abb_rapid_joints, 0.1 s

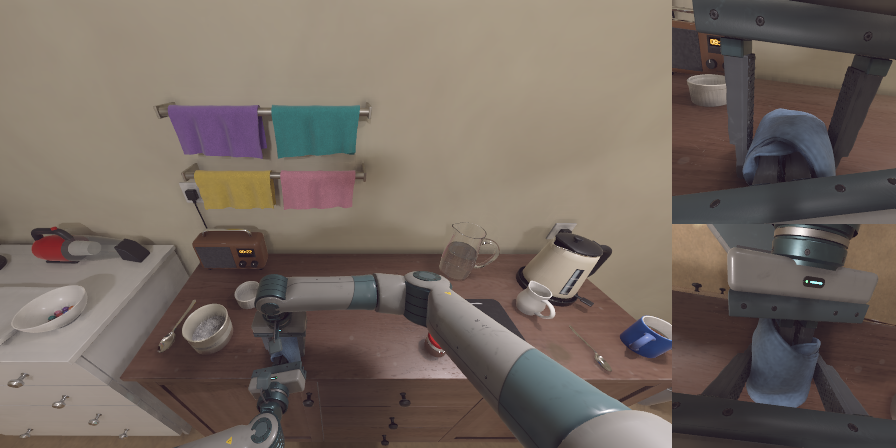R joints 64 -1 -89 94 63 -93 -87, 463 142 127, 0 0 -100, -1 100 0, 75. L joints 12 36 -72 121 -56 -75 102, 513 146 134, 98 1 -21, 6 -96 26, 4. Torso joints 752. Base. Head 0 35. Camera 143 2 802, 82 0 -58, 0 -100 0
T_ROB_R: MoveAbsJ [63.5,-1.2,-89.2,93.6,63.2,-92.7,-86.7], vmax, fine, tool0;
T_ROB_R: g_MoveTo 75.1;
T_ROB_L: MoveAbsJ [11.6,35.6,-71.5,121.1,-55.8,-74.8,101.9], vmax, fine, tool0;
T_ROB_L: g_MoveTo 4.5;
Set_torso [752.1];
Set_base [0.0,0.0,0.0];
Set_head [0.0,34.9];

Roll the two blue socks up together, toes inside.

T_ROB_R: MoveAbsJ [63.4,-1.4,-89.3,93.7,63.1,-92.8,-86.3], vmax, fine, tool0;
T_ROB_L: MoveAbsJ [11.6,35.6,-71.5,121.1,-55.8,-74.8,102.0], vmax, fine, tool0;
T_ROB_L: g_MoveTo 4.6;
Set_base [-0.1,0.1,0.0];
Set_head [-0.1,34.9];
